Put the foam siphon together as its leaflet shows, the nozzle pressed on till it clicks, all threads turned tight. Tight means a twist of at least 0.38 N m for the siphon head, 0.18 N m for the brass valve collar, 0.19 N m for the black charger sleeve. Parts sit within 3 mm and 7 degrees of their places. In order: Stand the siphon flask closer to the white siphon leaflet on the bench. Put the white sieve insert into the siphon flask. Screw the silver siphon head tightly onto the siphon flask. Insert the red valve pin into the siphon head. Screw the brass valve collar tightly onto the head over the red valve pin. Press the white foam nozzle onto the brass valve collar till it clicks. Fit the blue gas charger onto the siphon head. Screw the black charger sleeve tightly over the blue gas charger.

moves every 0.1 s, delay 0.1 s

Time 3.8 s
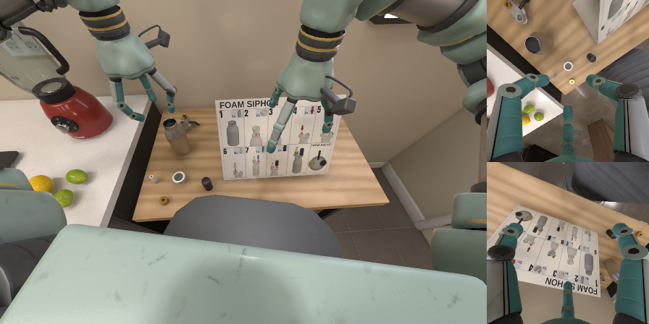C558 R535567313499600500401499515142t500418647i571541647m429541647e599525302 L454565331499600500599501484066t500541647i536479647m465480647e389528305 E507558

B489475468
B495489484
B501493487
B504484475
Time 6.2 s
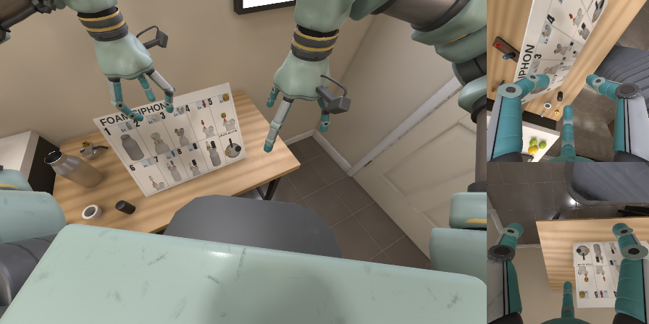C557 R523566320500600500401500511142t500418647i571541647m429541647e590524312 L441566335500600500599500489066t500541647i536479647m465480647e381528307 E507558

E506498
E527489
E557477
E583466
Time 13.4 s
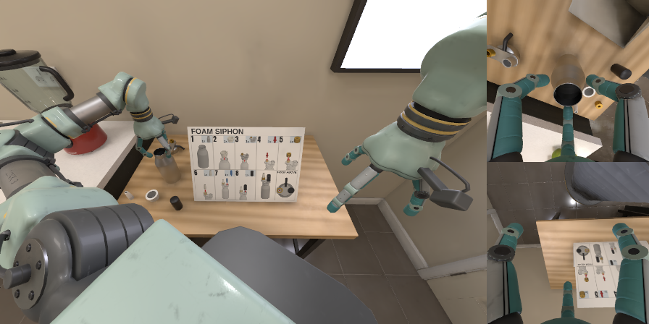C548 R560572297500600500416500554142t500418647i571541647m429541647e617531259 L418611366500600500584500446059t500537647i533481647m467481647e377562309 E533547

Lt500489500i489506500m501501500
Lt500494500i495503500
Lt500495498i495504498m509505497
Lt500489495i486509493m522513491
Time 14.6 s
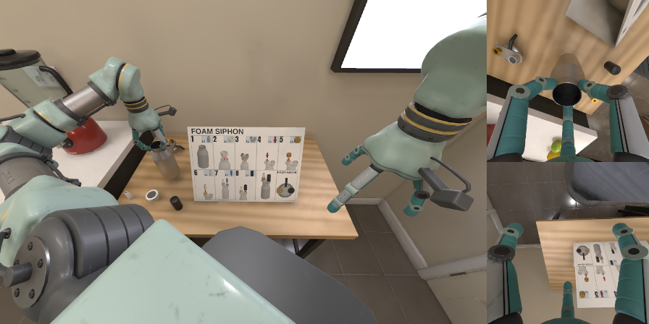C548 R560572296500600500416500554142t500418647i571541647m429541647e617531259 L421598362500600501584500446040t500526646i525486646m473485647e378559309 E533547

L542453444
L547455441
L551457441
L554458444
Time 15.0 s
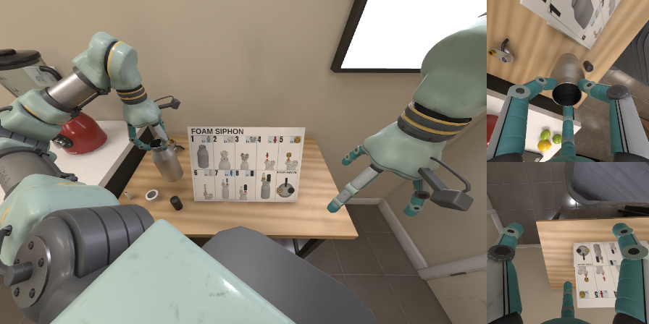C548 R560572297500600500416500554142t500418647i571541647m429541647e617531259 L434584345500600501584501446040t500526646i525486646m473485647e380554313 E533547

L558459448
L563459453i473511486m530516484e538445538
L568461459e550439540
L573463467
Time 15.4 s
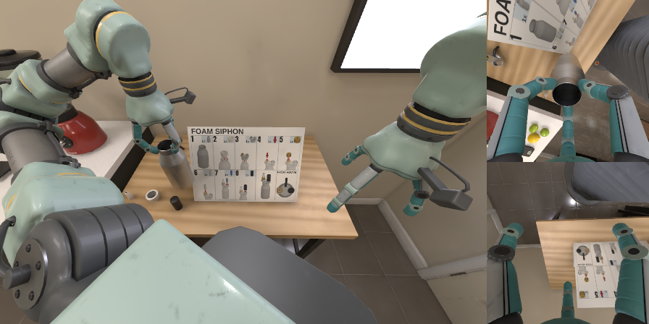C548 R560572297500600500416500554142t500418647i571541647m429541647e617531259 L450573331500600501584501446040t500526646i525486646m473485647e387543322 E533547

L577466474
L582470483
L585475490
L587481498
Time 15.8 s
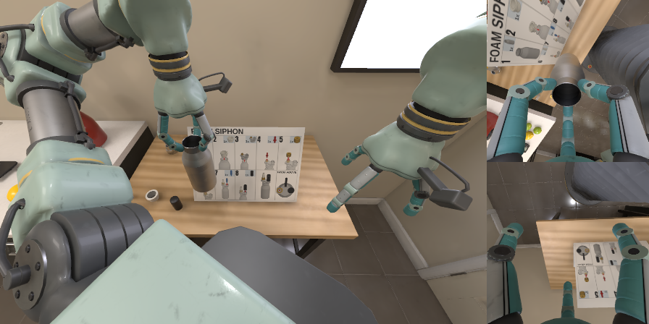C548 R560572297500600500416500554142t500418647i571541647m429541647e617531260 L476562323499600501584502446040t500526646i524486646m473485647e415521337 E533547

L588486504
L588492509t500481492i472511486
L587497513
L586502516
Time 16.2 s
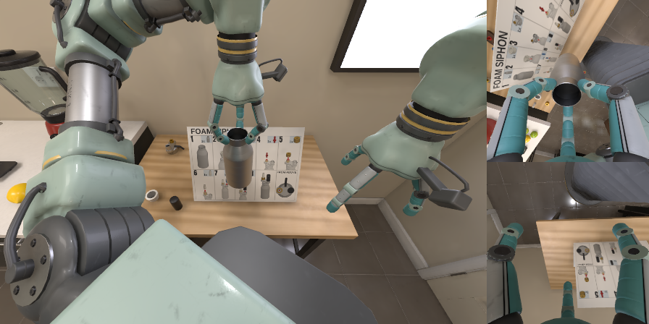C548 R559572297500600500416500554142t500418647i571541647m429541647e616531260 L500558324499600500584501446040t500526646i524486646m473485647e435515342 E533547

L585506518
L584511520500500499500
L583516522
L581523523
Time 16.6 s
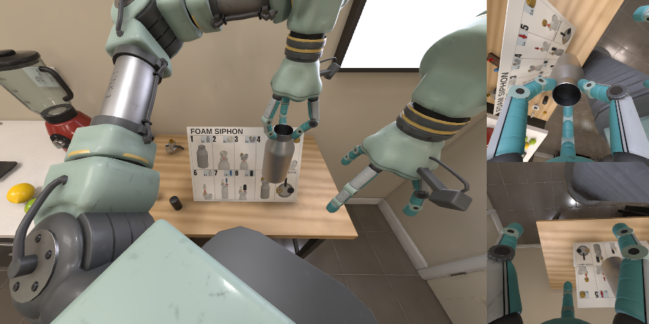C548 R559572296500600500416500554142t500418647i571541647m429541647e616531260 L530560331499600500584500446040t500525646i524485646m473485647e465514344 E533547

L578529523t499482492m531515485
L574537522
L569544522
L560553520
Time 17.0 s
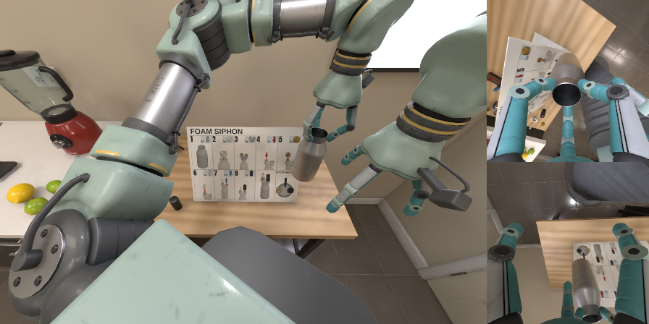C548 R559572296500600500416500554142t500418647i571541647m429541647e616531260 L551568337499600499584500446040t500525646i524485646m473484647e482518342 E533547

L551560518
L538562514
L527560510
L516553507
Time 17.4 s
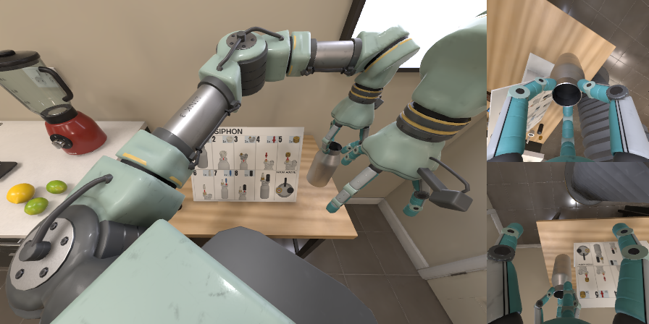C548 R559572296500600500416500554142t500418647i571541647m429541647e615531260 L570589343499600499584500446040t500525646i524485646m473484647e501533339 E533547

L509544504
L504533502
L501523500
L500513500t499483493i472510486m531515484
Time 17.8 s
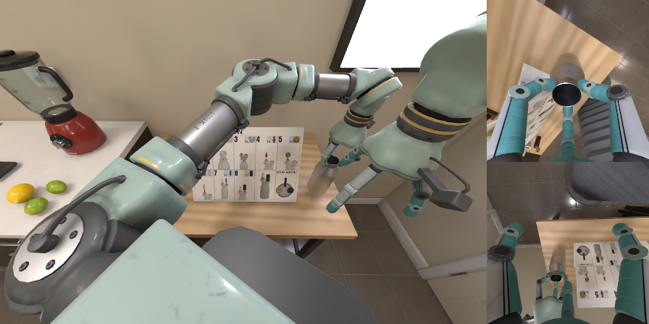C548 R559572296500600500416500554142t500418647i571541647m429541647e615531259 L574602345500600500584500446040t500525646i524485646m473484647e503540339 E533547

hold
hold
L498498499
hold
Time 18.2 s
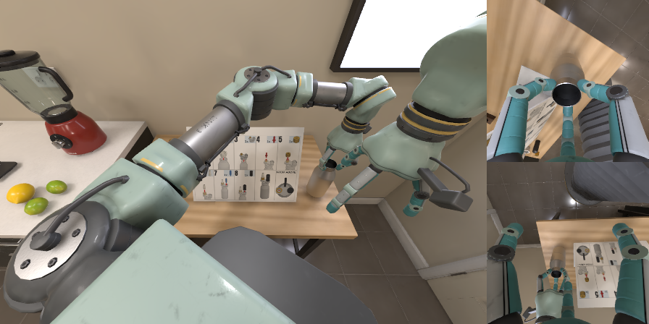C548 R559572296500600500416500554142t500418647i571541647m429541647e615531259 L574606345500600500584500446040t500525646i524485646m473484647e504542339 E533547

hold
hold
Lt499484493m532514484
L498497499
L497497500
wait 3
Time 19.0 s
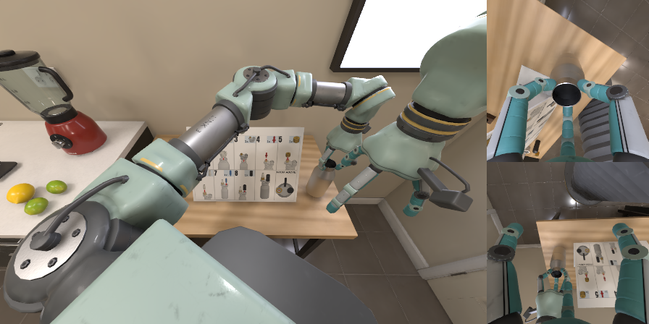C548 R559572296500600500416500554142t500418647i571541647m429541647e615531259 L574606345500600500584500446040t500525646i524485646m473484647e503542339 E533547

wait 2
L498499499
L498500499
L498503499t499484493i473511486m532514483
L499504499t499485493
L499505498t499485494
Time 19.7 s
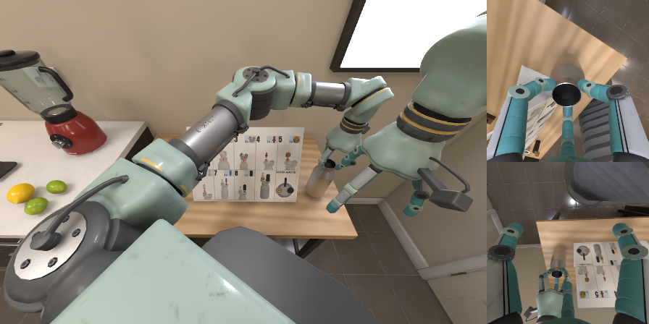C548 R559572296500600500416500554142t500418647i571541647m429541647e615531259 L574607345500600500584500446040t500525646i524485646m473484647e503543339 E533547

L499505498
L499505498
L498505499
L498505499
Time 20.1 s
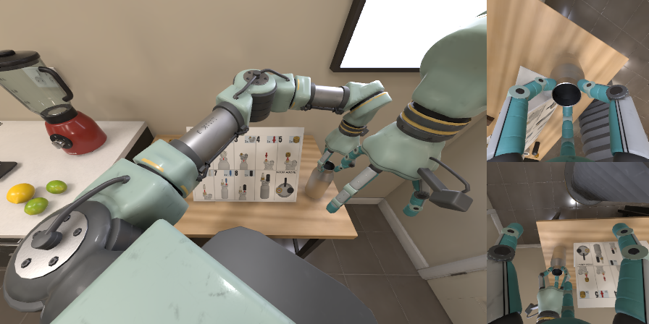C548 R559572296500600500416500554142t500418647i571541647m429541647e615531259 L574610345500600500584500446041t500525646i524485646m473484647e503544339 E533547

L498505499
L499504499
L499503499
hold
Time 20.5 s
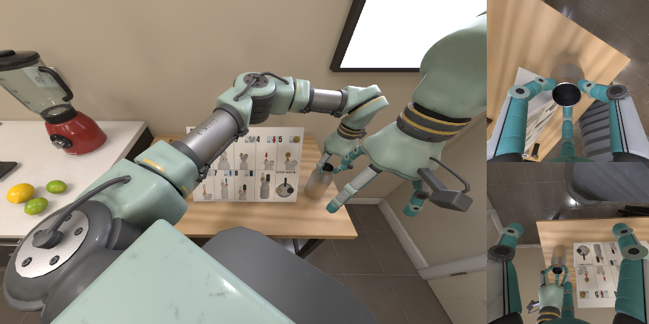C548 R559572296500600500416500554142t500418647i571541647m429541647e615531259 L574612345500600500584500446040t500525646i524485646m473484647e503546340 E533547

Lt499485494i473509486
Lt499485494
L499498499t499485494
L498498499t499485494
Lt499485494
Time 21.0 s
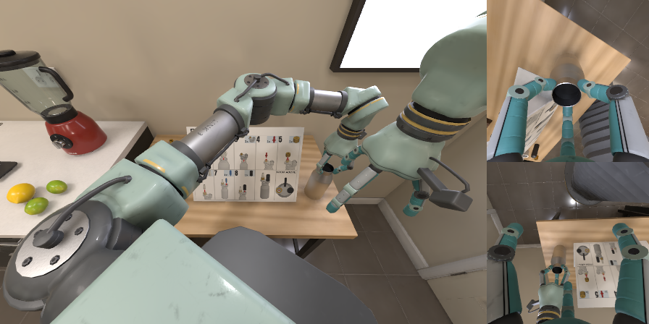C548 R559572296500600500416500554142t500418647i571541647m429541647e616531260 L574612345500600500584500446040t500525646i524485646m473484647e504546340 E533547

Lt499485494
Lt499486494
Lt499486494
L499499500t499487495i476510489m529513486
Lt499494498i488504496m514506495
L498498499t500501500i500499500m500500501
L498497499t500502500i501499500m499499500
Lt500503500i502498500m498499500
L498491499t500503500i503498500m497498499
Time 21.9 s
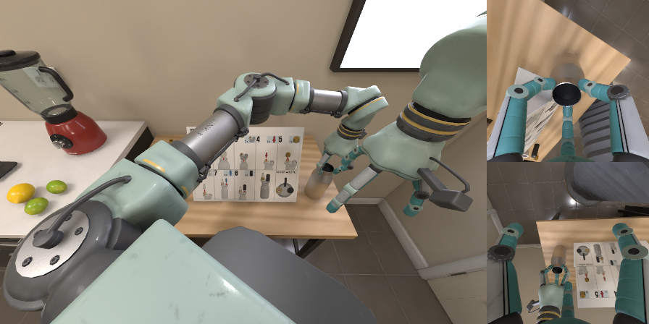C548 R559572296500600500416500554142t500418647i571541647m429541647e615531260 L574612345500600500584500446044t500527646i526485646m471483648e503546340 E533547

L498481499t500510500i508495500m493496499
L497467499t500511500i506497500m495497500
L494454499m497499500
L483449498t500503500
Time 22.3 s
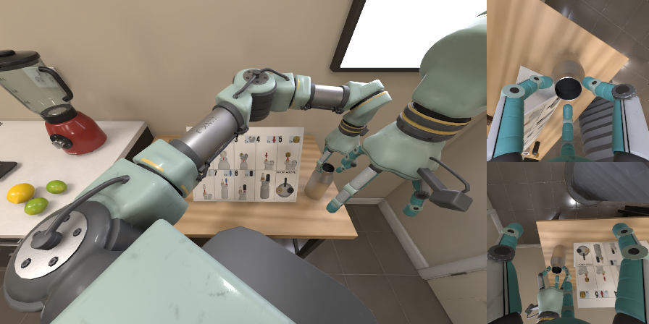C548 R559572296500600500416500554142t500418647i571541647m429541647e615531259 L573606345500600500584500446061t500538646i532481646m466480647e502540339 E533547

L470450498i501500500
L452457497t500499500
L435464497
L422473496
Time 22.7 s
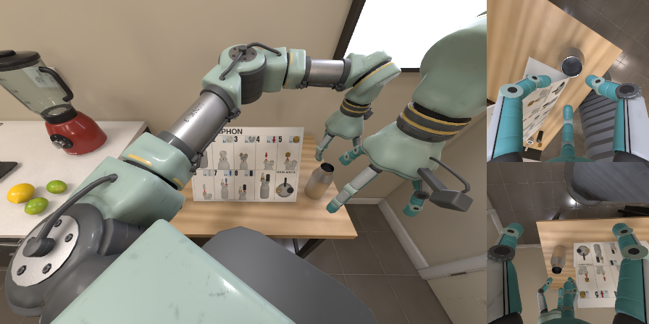C548 R559572296500600500416500554142t500418647i571541647m429541647e615531260 L566592345500600500584500446062t500540646i533481646m466480647e495532342 E533547

L415480496
L412487495
L411492495
L411496494
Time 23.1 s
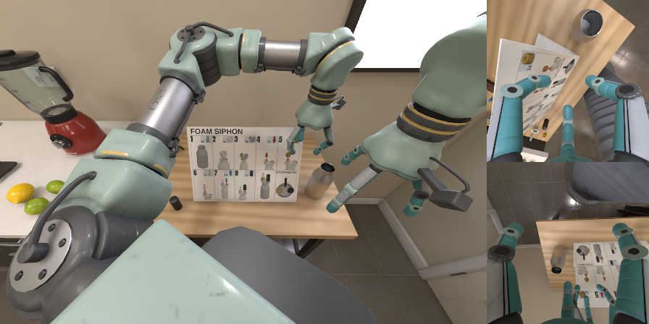C548 R559572296500600500416500554142t500418647i571541647m429541647e616531259 L538584344501600501584500446062t500539646i533481646m466480647e464526349 E533547

L411499494
L411501494
L412502494
L412503494
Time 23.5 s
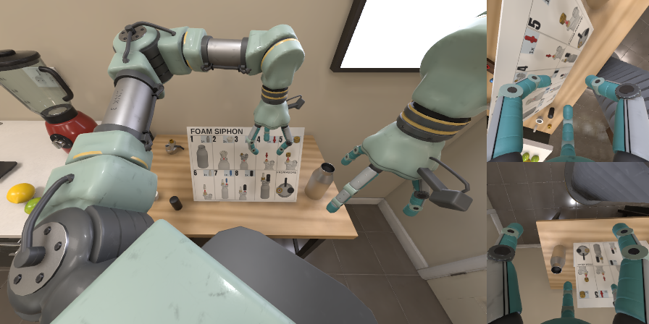C548 R559572296500600500416500554142t500418647i571541647m429541647e616531259 L510584343501600501584500446062t500539646i533481646m466480647e436528348 E533547

L412505494
L413509494
L414513494
L415518494
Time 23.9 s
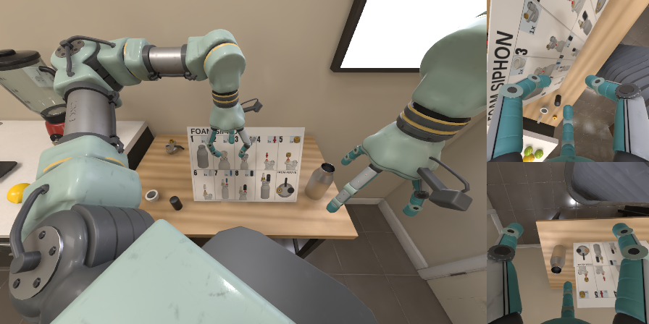C548 R559572296500600500416500554142t500418647i571541647m429541647e616531259 L482586341501600500584500446062t500539646i533481646m466480647e408535338 E533547

L417522494
L418528494
L420532494
L421536495
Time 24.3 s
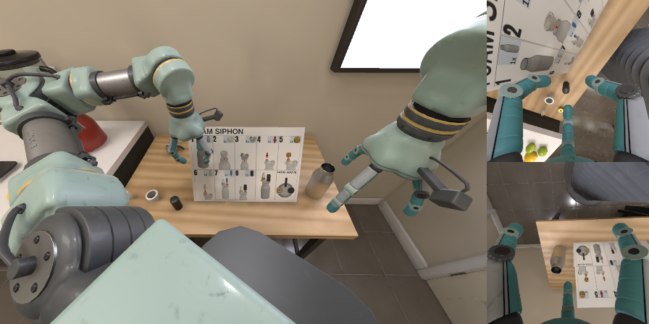C548 R560572297500600500416500554142t500418647i571541647m429541647e617531260 L458593340501600500584499446062t500539646i533481646m466480647e390545325 E533547

L423539495
L424542495
L426545495
L431548495500500501500e477527435
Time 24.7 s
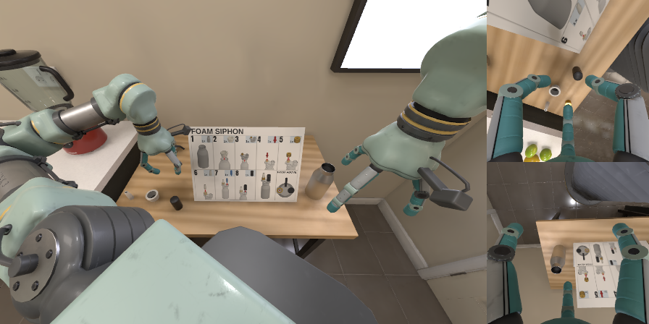C548 R560572297500600500416500554142t500418647i571541647m429541647e617531260 L434605339501600500584499446062t500539646i533481646m466480647e375562304 E533547

L437550496e485523445
L448549496e491520457
L460546497e495517468
L473540497e498514479
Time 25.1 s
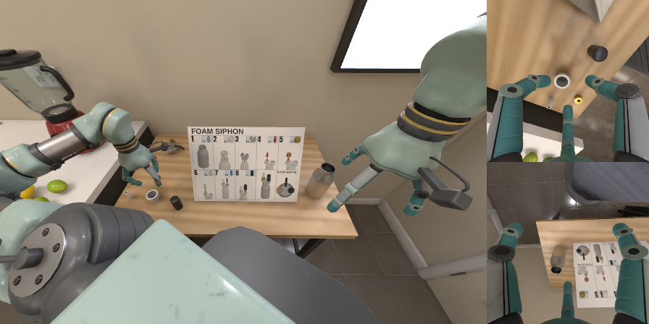C548 R560572297500600500416500554142t500418647i571541647m429541647e617531260 L412623339501600499584499446062t500539646i533481646m466480647e368571282 E533547

L484532498
L492521498
L497511499
hold
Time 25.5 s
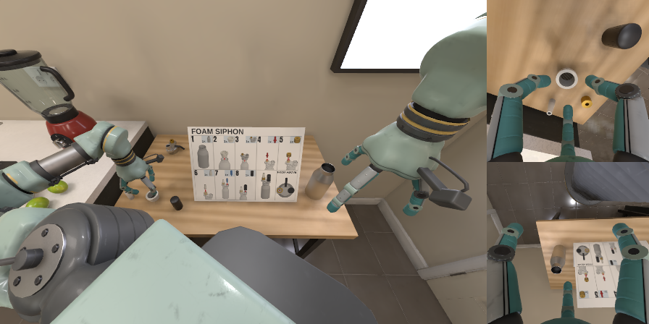C547 R561572296500600500416500554142t500418647i571541647m429541647e618530258 L407633338501600499584499446062t500539646i533481646m466480647e369573279 E533547

hold
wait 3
L501498498
L502498498
hold
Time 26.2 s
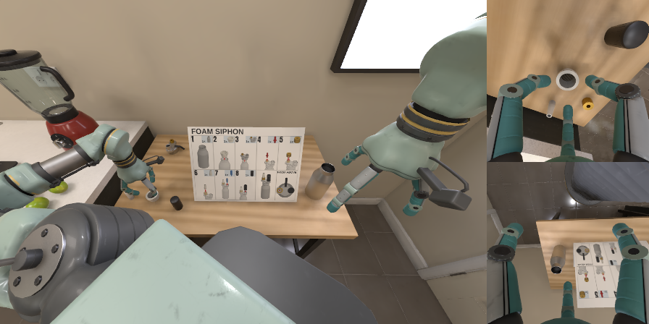C547 R561572296500600500416500554142t500418647i571541647m429541647e618530258 L407634338500600500584499446062t500539646i533481646m466480647e369573279 E533547

hold
hold
L500506499
L499513499
L499519499
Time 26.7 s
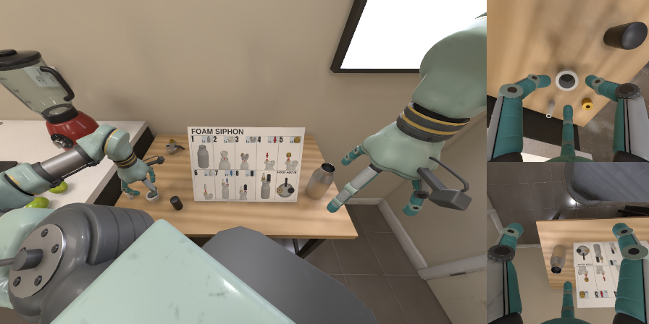C547 R561572296500600500416500554142t500418647i571541647m429541647e618530258 L408634338500600500584500446062t500539646i533481646m466480647e369573279 E533547

L498521499
L498519498
L499516498e500501501
L499510498e500499502
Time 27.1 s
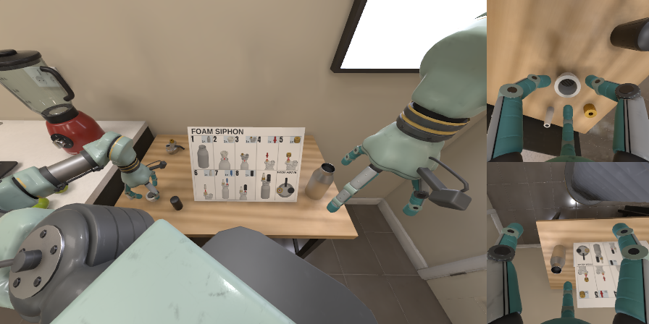C547 R561572296500600500416500554142t500418647i571541647m429541647e618530258 L407641338500600500584499446062t500539646i533481646m466480647e370575279 E533547

Le499496502
hold
hold
hold
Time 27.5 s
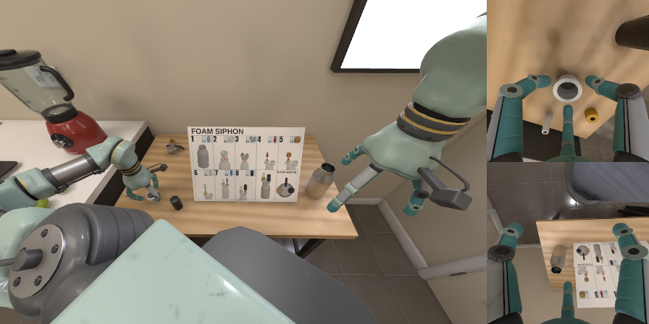C548 R560572297500600500416500554142t500418647i571541647m429541647e617531260 L405644338500600500584500446062t500539646i533481646m466480647e368575279 E533547

hold
L501499499t500492500i493504500m508504500
L500500500t500488500i490506500m511506500
Lt500488500i490506500m511506500
Lt500498500i497502500m503502499
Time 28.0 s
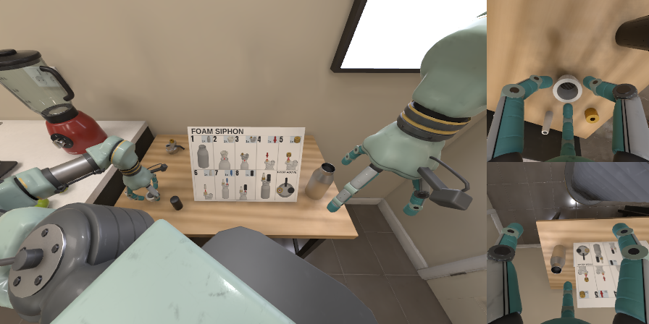C548 R560572297500600500416500554142t500418647i571541647m429541647e617531260 L405644338500600500584500446050t500533647i529483646m471483647e368575279 E533547

Lt500496498i494503497m507504497
L500497499t500493497i489506496m511507495
L501488499t500490496i488507495m512507495
L502477499t500491497i489506496e499495501
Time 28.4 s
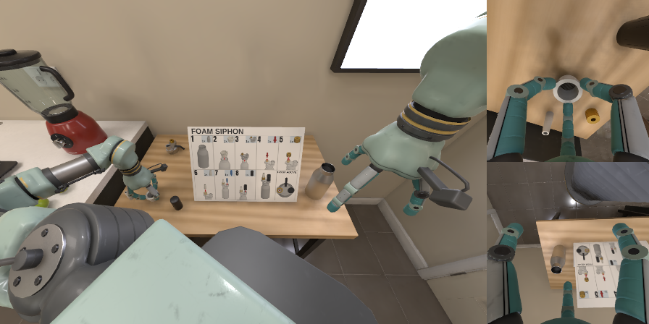C548 R560572297500600500416500554142t500418647i571541647m429541647e617531260 L405644338500600500584499446043t500529646i526485646m474486646e368574279 E533547

L507462498e499491504
L514451498
L529443499
L543440500e505481535
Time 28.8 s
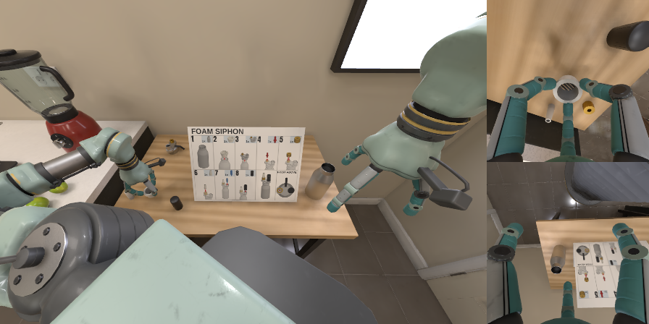C548 R560572297500600500416500554142t500418647i571541647m429541647e617531260 L408633338501600500584500446042t500529646i525485646m474486646e368570281 E533547

L556443501e511481549
L564447501e517481559
L569452501
L572456500500500500500
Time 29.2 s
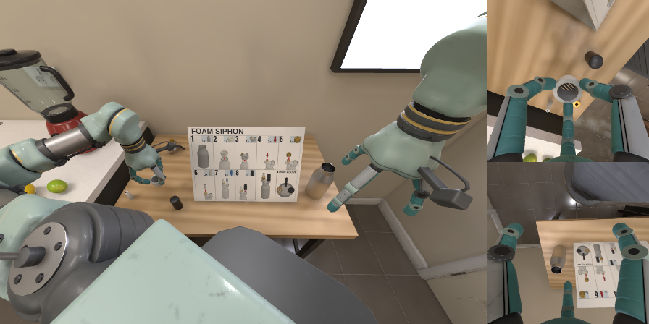C548 R560572297500600500416500554142t500418647i571541647m429541647e617531260 L425615339500600500584500446042t500529646i525485646m474486646e372564298 E533547

L574460500
L576464500
L578467500
L579470500e562451564
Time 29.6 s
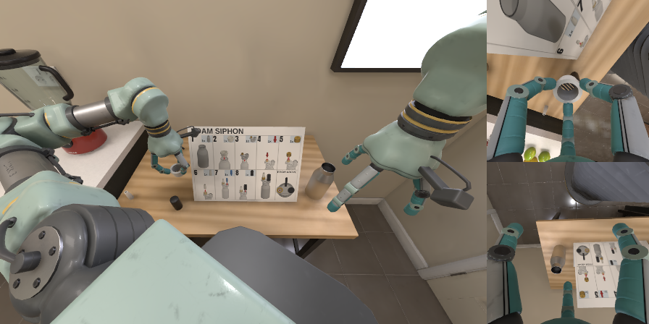C548 R560572297500600500416500554142t500418647i571541647m429541647e617530259 L449603340500600500584500446042t500529646i525485646m474486646e385551320 E533547

L580474500e567453558
L581477500
L582479501
L583481501
